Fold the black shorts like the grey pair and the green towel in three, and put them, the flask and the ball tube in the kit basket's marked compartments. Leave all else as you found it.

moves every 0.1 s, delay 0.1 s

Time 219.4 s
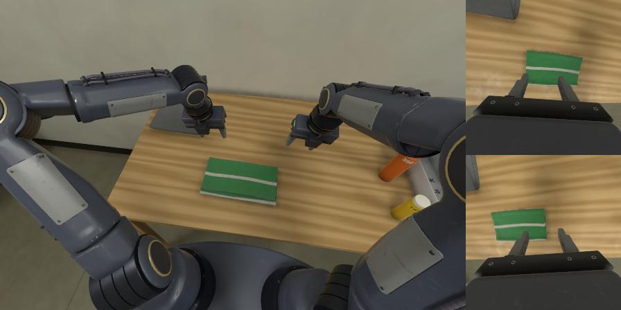C555 R551629350492596525598512486060e556531269 L484629360515596522598488486061e413554305 E508555

B500519500
B500513500
B500508500
hold
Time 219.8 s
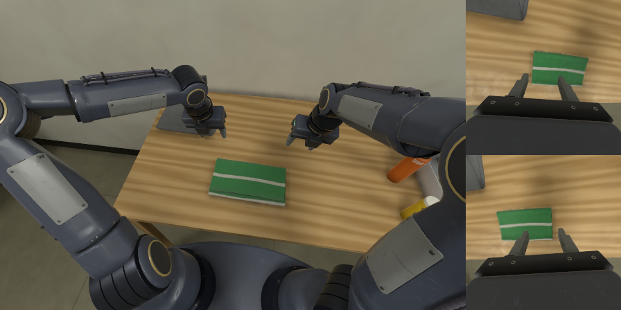C555 R551629350492596525598512486060e556531269 L484629360515596522598488486061e413554305 E508555

hold
hold
R500503498500497499506 L501503497500503501505
R499507497500493498500 L501507496500507502500
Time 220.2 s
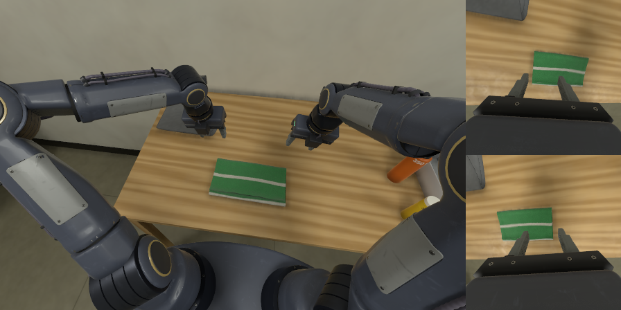C555 R551629350492596525598512487060e556531269 L484629360515596522598488485061e412554305 E508555

R498509496499491497500 L501509496501509503500
R498509495499491497500 L501509496501509503500
R498510495500491497500 L502509495500509503500
R498511495500490497500 L502510494500510504500
